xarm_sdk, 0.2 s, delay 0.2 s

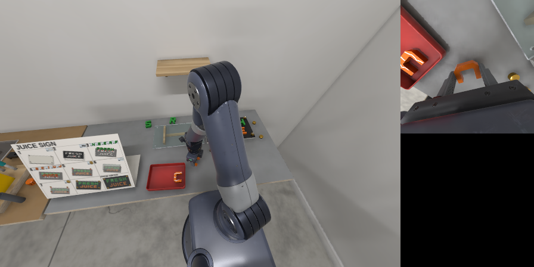R 374 124 39, 0 0 -100, 88 -47 0, 55. Base. Head -8 52. Camera 16 144 749, 61 -9 -79, -14 -99 0
arm.set_servo_cartesian([374.0, 123.8, 38.8, 179.8, -0.2, 62.1])
arm.set_gripper_position(428)
base.move(0.0, 0.0, 0.0)
head.move(-8.0, 52.1)

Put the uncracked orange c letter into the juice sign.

arm.set_servo_cartesian([397.9, 83.5, 86.5, 179.7, -0.2, 67.1])
arm.set_gripper_position(383)
head.move(-7.9, 52.1)
